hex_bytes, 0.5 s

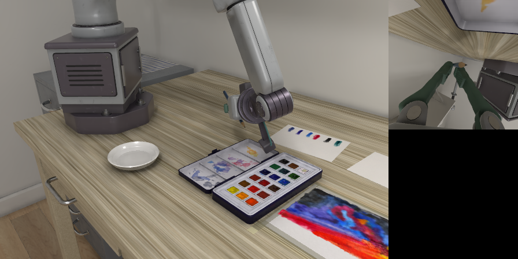R 87 283 697, -17 39 91, -98 0 -19, 5. Camera 1098, -1 43 90, 100 3 0

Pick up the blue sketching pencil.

8E774A647BA7767921F0C
